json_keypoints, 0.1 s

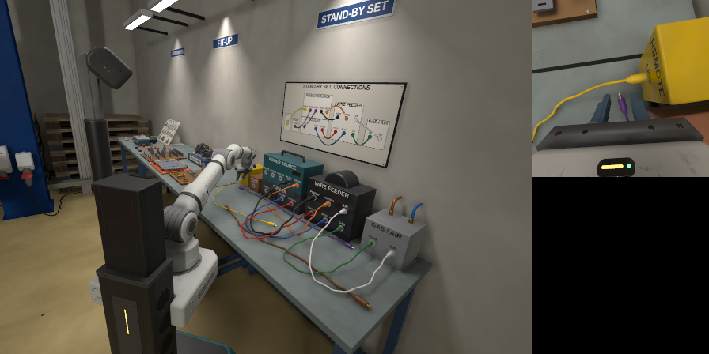R 867 33 78, 31 34 -89, 75 -66 1, 35. Base. Camera -637 -457 616, 93 19 -31, 23 -97 7
{"arm": {"points": [829.1, -8.0, 184.3, 846.1, 51.1, 77.7, 887.4, 15.1, 78.4]}, "base": [0.0, 0.0, 0.000]}

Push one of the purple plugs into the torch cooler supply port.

{"arm": {"points": [825.9, -14.6, 164.6, 841.0, 46.4, 58.4, 885.3, 8.1, 58.8]}}
